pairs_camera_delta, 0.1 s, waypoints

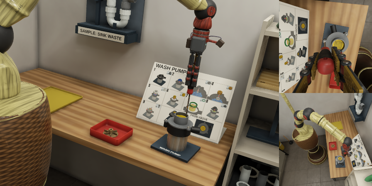R 214 -54 1231, -12 93 35, -33 30 -90, 30. Base. Camera 666, 11 -93 -36

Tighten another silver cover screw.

position x=+0 y=+4 z=+0 rotation rx=+2.0 ry=-17.2 rz=-6.5 grip=-9 | base forward=+0 left=-1 turn_left=+0.0
